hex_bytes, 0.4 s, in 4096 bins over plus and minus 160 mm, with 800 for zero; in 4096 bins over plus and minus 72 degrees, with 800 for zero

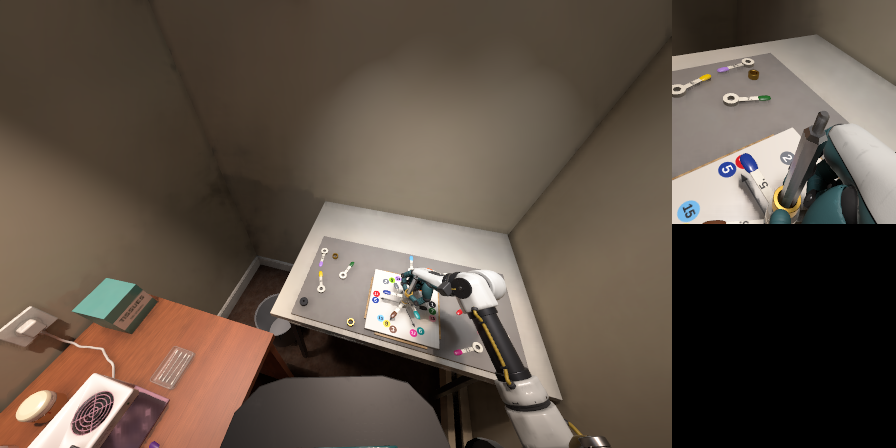R 217 648 327, -40 90 -15, -36 0 93, 8, tips 18 31 106, 18 63 108, 6 44 64, -10 42 58, -22 41 53. Base. Camera 1516, 0 71 70, 100 0 0

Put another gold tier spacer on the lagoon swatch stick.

7E580183A800800800DAF8027AD8117F7874819800800800800800800800800800800800800
